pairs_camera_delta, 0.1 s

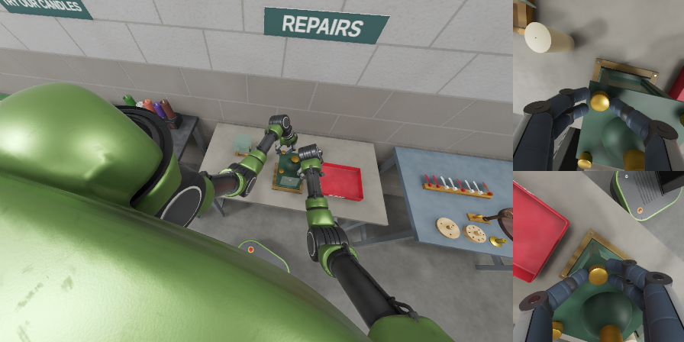R 261 17 919, -8 51 85, -86 41 -32, 24, tips 0 -22 145, 12 18 146, -12 19 146. L 156 -109 988, -9 47 88, 99 9 5, 25, tips 0 23 145, 12 -19 146, -12 -20 146. Base. Camera 1018, 0 -48 -88

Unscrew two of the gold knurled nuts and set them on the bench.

R: position x=+1 y=-3 z=-2 rotation rx=-0.1 ry=+19.6 rz=+34.9 grip=+2 thumb thumb_x=+0 thumb_y=+0 thumb_z=+0 index index_x=+0 index_y=+3 index_z=+0 middle middle_x=+0 middle_y=+2 middle_z=+0 | L: position x=+1 y=-2 z=-2 rotation rx=-0.1 ry=+20.0 rz=+34.6 grip=+2 thumb thumb_x=+0 thumb_y=+0 thumb_z=+0 index index_x=+0 index_y=-2 index_z=+0 middle middle_x=+0 middle_y=-2 middle_z=+0 | base forward=+0 left=+0 turn_left=+0.0
